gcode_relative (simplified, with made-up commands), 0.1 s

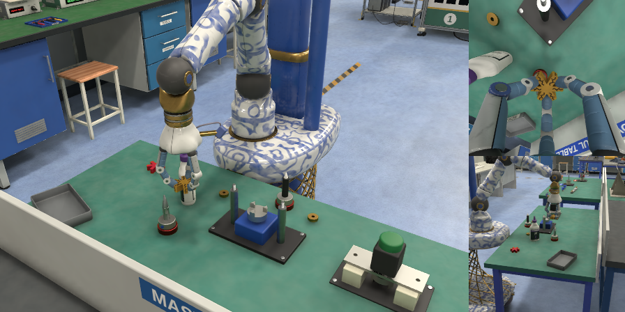R 531 99 153, -1 0 -100, 97 24 -1, 30, tips 0 -23 146, 20 11 147, -20 11 147. Base. Camera 1182 668 715, -72 -48 -50, -55 84 -1

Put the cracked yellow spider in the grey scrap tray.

G91 G1 X7.5 Y-21.7 Z-3.1 A-0.1 B0.0 C1.8 S15.0
